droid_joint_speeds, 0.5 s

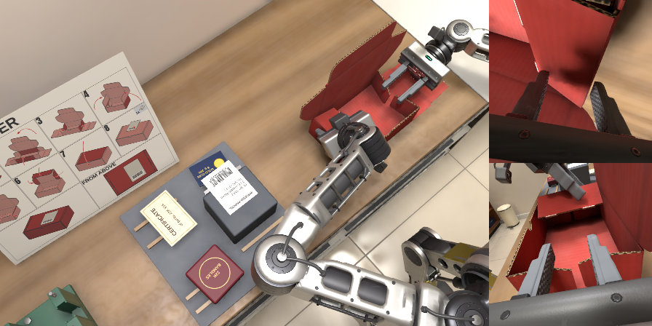R joints 52 47 -60 82 146 -66 91, 470 -103 71, -7 98 -18, 100 7 0, 39. L joints 92 40 -96 119 54 -67 86, 485 78 75, 58 -22 -78, 9 97 -21, 50. Torso joints 383. Camera 201 541 1059, 31 -23 -92, -59 -81 1

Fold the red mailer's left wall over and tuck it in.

[0.02, 0.01, -0.01, 0.01, 0.01, -0.02, 0.08, 0.61, -0.01, -0.33, -0.17, -0.11, -0.18, -0.47, 0.30, 0.63, 0.004]
